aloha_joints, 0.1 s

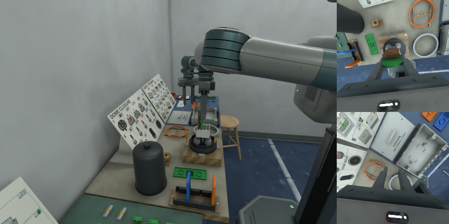R joints 81 45 -80 95 -96 93 115, 643 -291 168, 0 0 -100, -92 -39 0, 39. L joints 103 14 -102 104 -80 83 -94, 537 3 227, 0 9 -100, -3 -100 -9, 57. Torso joints 746. Base. Camera 522 797 601, 21 -89 -41, -98 -21 -4
[1.799, 0.241, -1.786, 1.812, -1.403, 1.453, -1.637, 0.45, 1.406, 0.790, -1.402, 1.651, -1.684, 1.625, 2.013, 0.31, 0.746, 0.000, 0.000, 0.000]

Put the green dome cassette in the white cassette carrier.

[1.793, 0.237, -1.790, 1.810, -1.409, 1.449, -1.634, 0.35, 1.406, 0.790, -1.402, 1.651, -1.684, 1.625, 2.013, 0.31, 0.746, 0.000, 0.000, 0.000]
